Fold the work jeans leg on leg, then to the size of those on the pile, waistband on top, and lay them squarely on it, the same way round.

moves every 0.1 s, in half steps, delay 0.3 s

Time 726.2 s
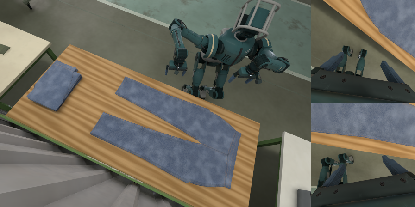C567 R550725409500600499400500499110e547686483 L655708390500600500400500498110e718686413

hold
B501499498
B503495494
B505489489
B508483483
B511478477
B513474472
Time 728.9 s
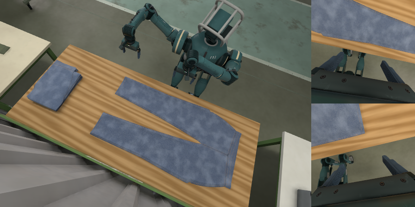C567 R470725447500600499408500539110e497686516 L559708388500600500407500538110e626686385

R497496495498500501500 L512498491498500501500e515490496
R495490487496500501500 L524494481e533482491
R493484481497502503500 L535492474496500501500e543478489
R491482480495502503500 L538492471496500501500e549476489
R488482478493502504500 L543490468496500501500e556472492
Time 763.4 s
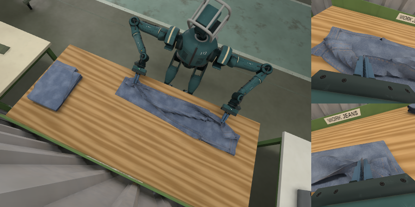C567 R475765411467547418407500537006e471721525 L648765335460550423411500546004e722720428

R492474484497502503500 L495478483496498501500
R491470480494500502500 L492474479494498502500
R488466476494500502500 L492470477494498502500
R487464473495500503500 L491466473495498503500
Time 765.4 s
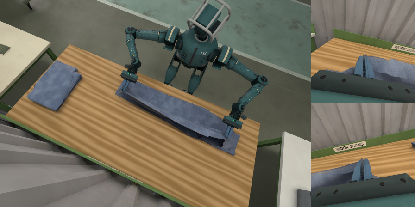C567 R459730374464521409407500537006e464723499 L636735300461522410408500540004e709724404

R482482463493500504500 L488484464491498504500
R484486469493500504500 L488486470493498504500
R487490473495500503500 L491490473492498502500
R488492478494500502500 L492490479494498502500
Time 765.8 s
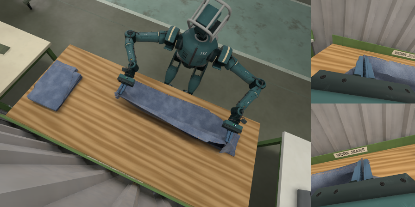C567 R455726365463514408407500538006e464724490 L632731291462515409408500539004e704725397

R491492482 L495492483496500501500
R496496491498502501500 L497496490498500501500
hold
hold
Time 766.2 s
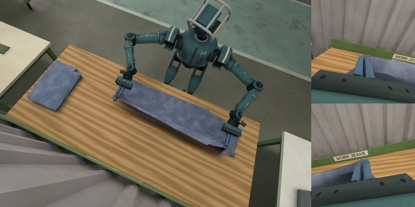C567 R452724359463510408407500537006e465725484 L630729286462510408407500538004e700727393

hold
hold
R498498501
hold
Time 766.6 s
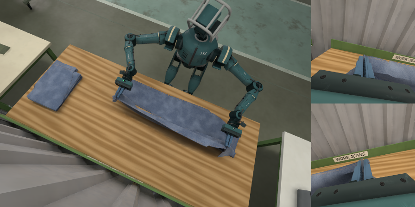C567 R452723358462509408407500538006e465725483 L630728285462509408407500538004e699727393

hold
hold
hold
hold
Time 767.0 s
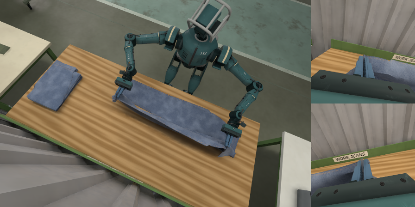C567 R452723358462509408407500538006e465725483 L630729285462509408407500538004e699727393

hold
hold
hold
hold
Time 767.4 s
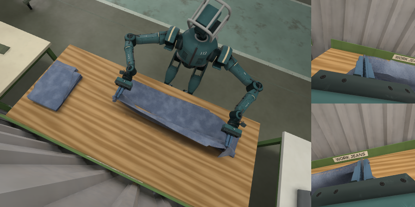C567 R452723358462509408407500538006e465725483 L630729285462509408407500538004e699727393

hold
hold
hold
hold
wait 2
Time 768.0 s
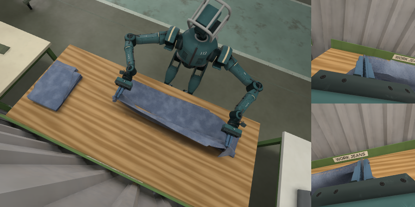C567 R452723358462509408407500538006e465725483 L630729285462509408407500538004e699727393

hold
R499500502
R499506504 L503502503
R502514506 L504508507
R502520508 L507512511
R501524510500500500500 L508514514
R502526514e498504517 L508516516
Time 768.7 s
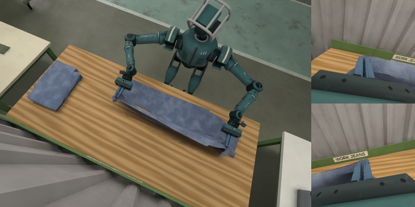C567 R452724358462509408407500538006e465725483 L630729285462509408407500538004e699727393

R504528515 L509520518
R506530517502500499500 L509522518
R505532519 L509522520502500499500
R506532523 L512522524
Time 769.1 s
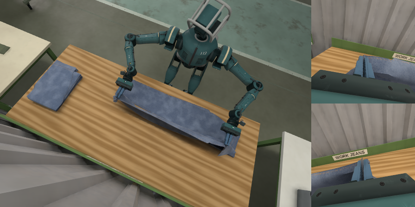C567 R453729360462509408407500538006e465727485 L631732288462509408408500538004e701729395

R509532525 L513524526502498499500
R509530527502500499500 L513524527502498499500
R510530529504500499500 L513524527504500499500
R510528530506500498500 L513524527505500497500
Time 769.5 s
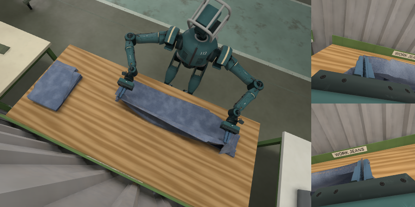C567 R454736365463510408407500538006e464730490 L633737293462510408408500538004e705730399

R511528532506500498500 L513524527
R511528534505502497500 L514522529504500499500
R513526534505502497500 L516522529506500498500
R513522534 L513520527505498497500
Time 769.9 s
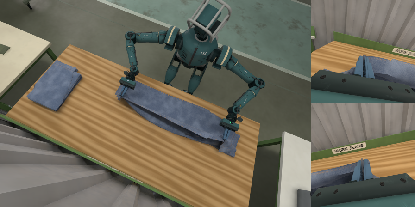C567 R456742370463512408407500537006e464730494 L635742299462513408408500538004e708730402

R511520534504500499500 L513520527503498497500
R511518532504500499500 L513516526504500499500
R512516530504500499500 L512514524504500499500
R511514528504500499500 L509514520
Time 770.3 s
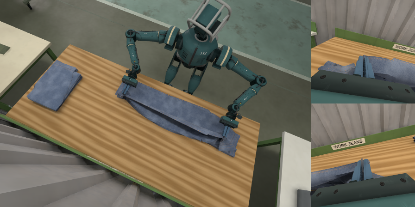C567 R459747377463516409407500538006e465730500 L638747305463517409407500538004e711729407

R509512527504500499500 L511512518501498498500
R508508523504500499500 L510510516503498497500
R505506519 L508508514
R503504512
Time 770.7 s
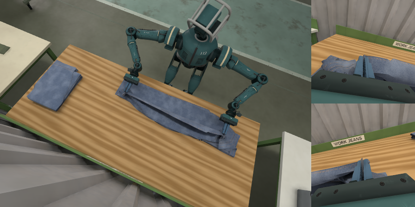C567 R462751383463519409407500538006e465729505 L640750310463519409408500538004e714727410

L502502501500500500500
hold
hold
hold
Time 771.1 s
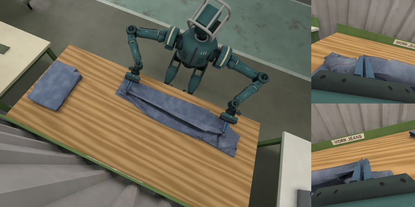C567 R463752387463520409407500537006e466728509 L641751313463521409407500538004e715726412

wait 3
R500502508502500499500 L505502505502500499500
R504506515 L507506511
R506508521504502499500 L508508516503500497500
R508510523505502497500 L511510518505500497500
R509510527505500497500 L512510522505500497500
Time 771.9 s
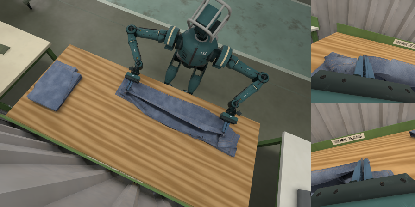C567 R463752387464521409407500537006e466727509 L641752313463521410408500538004e715726413

R510512530506500498500 L512514524505502497500
R511514534506500498500 L513516526507502496500
R512514536506500498500 L515516527507502496500
R512514538508500498500 L514516529507502496500
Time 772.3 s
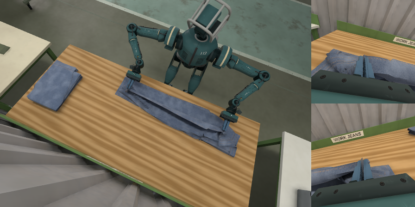C567 R465754392464524410407500538006e466726513 L643753317463524411408500539004e717724416

R515514540507502496500 L514516529509500496500
R514516538507502496500 L516516529509500496500
R512516536508500498500 L516516529507502496500
R512514536506500498500 L514516529507502496500e510492524
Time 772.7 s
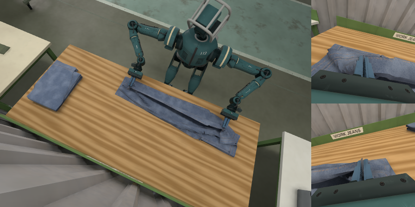C567 R468757399464528411407500537006e468723518 L645756323461530413409500541004e719721420

R511512534506500498500 L513514526507500496500
R510512530506500498500 L512512524505500497500
R507512527506502498500 L511512520505502497500
R506510523503502497500e508498521 L510508516
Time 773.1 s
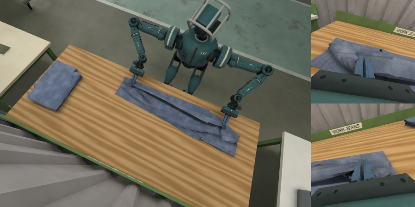C567 R471760407465533412407500537006e470720524 L648760329461536415409500542004e721718425

R505506517504500499500 L510508514504500499500
R503504510
hold
R499502502
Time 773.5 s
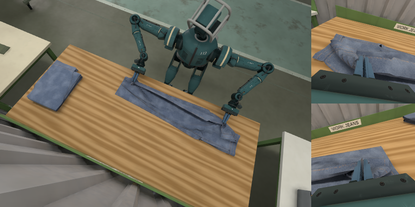C567 R473762412465536414407500538006e472718528 L650762333461539417410500543004e722717429

hold
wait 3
R499504502502502499500 L502504501501500498500
R498506501504502499500 L502506501503500497500
R500508500506500498500 L502508499505498497500
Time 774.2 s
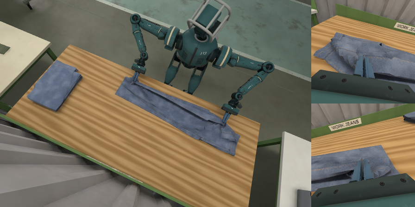C567 R474762413465537414407500537006e473718529 L650762335461540417410500543004e722716429

R500510500506500498500 L502510499505498497500
R501512498505500497500 L502512501505500497500
R501512498505500497500 L502510501505500497500
R501510498506500498500 L501510502
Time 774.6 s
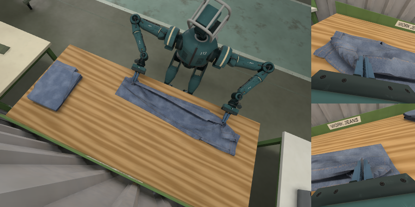C567 R474764413466540415407500537006e472718529 L650764335462543418409500542004e722716429

R500508500504500499515 L502510501504500499514
R499504502502500499506 L504506501504500499508
R497502505502500499514 L507500502502500499513
R497500503 L505498503
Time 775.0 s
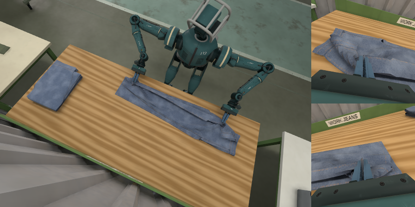C567 R474766413466543416407500537006e472719527 L650766335462546420410500543006e722716428

R497500503500500500523 L505500503500500500519
R497500503 L504500501
R495502503500500500516 L506500500500500500515
R495500503 L506500500
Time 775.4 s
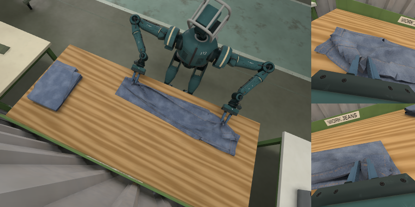C567 R473766413466544417407500538026e472719528 L651766335462547420409500542028e722715429

R495500503500500500514 L507500502500500500515
R495500505 L509500502
R495500505500500500515 L507500502500500500514
R497500503 L506500500
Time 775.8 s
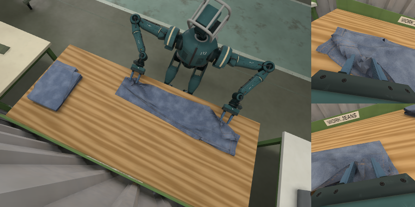C567 R472766414466544417407500538051e472718529 L653766336462547420410500543051e722715430

R497500503 L504500501
L504500501
R498500501
hold
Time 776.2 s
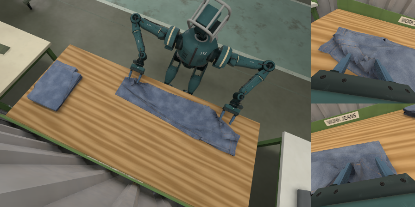C567 R471766415466544417407500537070e473717530 L654766336462547420409500542070e722714431

hold
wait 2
R497488503504500499500 L504488501503498497500
R493474506507500496500 L508476500507498496500
R490464509509502496500 L513466501509496496500
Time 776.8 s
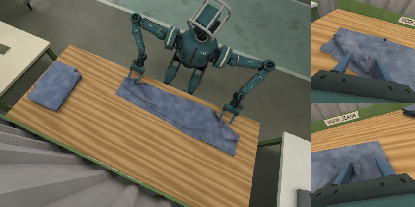C567 R471766415466544417407500538070e473717530 L655766336462547420409500543070e723714431

R490458509511502495500 L515462500511496495500
R490456509515500494500 L515458502515496494500
R489456507517500494500 L515458500515496494500
R495460503517500494500 L512462499517496494500
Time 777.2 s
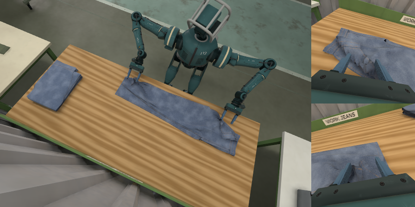C567 R470761416467548419408500538070e475715532 L656761336465551422409500541070e722710432

R499466502519500493503 L512466499518498491504
R498470501520500491500 L512468499520498491500
R500470500522500490505 L512468497523500492500e495498483
R499468498524500490500 L511470495525500491500
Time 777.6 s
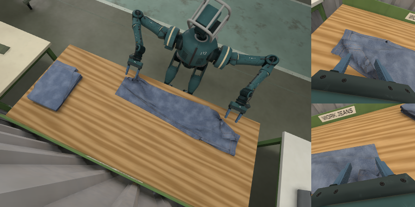C567 R468752418469559425408500538070e475713533 L659753336470561427407500538070e721702434

R499468496524500490500 L511468493522500490504
R498472494523500492500 L509472494520500491500
R498474492521500492500 L509474494521500492500e492538454
R498478492521500492505 L513478493519498493500e487516460
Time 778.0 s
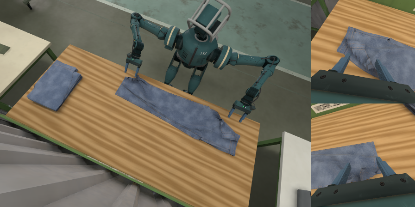C567 R468745418474572436408500538076e472716527 L662745336475574438407500538074e720702430

R498480492519500493500 L513480493519498493500e482478470
R497482490519502493500 L508480492517500494505e476442479
R497480488521502492500 L504478491518500491500e468422481
R496480486523500492504 L505478486520500491500
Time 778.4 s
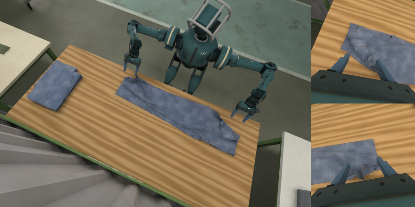C567 R468740417479583448407500537081e467722514 L663740334480584450407500538078e718708421

R496482485522500490500 L504480484522500490500
R495484483522500490500e500494428 L502482483523500492504
R495486481523500492500e502482435 L502484483523500492500
R495488481521500492504e504474443 L502486483521500492500
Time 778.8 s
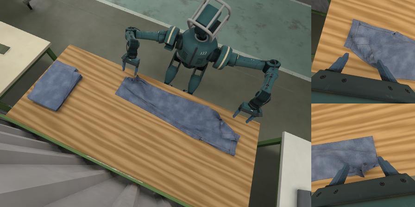C567 R467735415484591462407500538085e464725498 L665735332485592463407500537083e712694417

R497490480521500492500 L500490485518500491500
R495492481519500493500 L500492485516500492500
R495496481515500496500e507456473 L500496484515500494500
R496496485514502496500e507450486 L498498484513500495503
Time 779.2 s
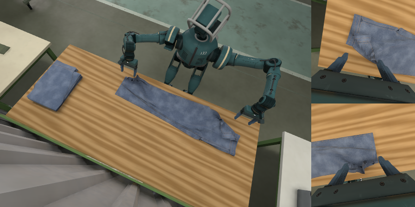C567 R466732411491597477407501538089e465723484 L665732328491597479407499538087e701683409

R496496486511502495500e508464481 L497498488511500495500
R496498486511500495500e508476477 L497498488511500495500
R497500490e506484482
R499500496502500499500e502494493 L499500496
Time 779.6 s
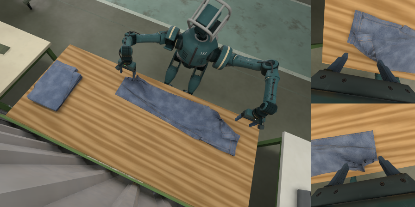C567 R466731407496599490407500538089e466715477 L664731325496599490407500538088e692680402

Re500498500
hold
hold
hold
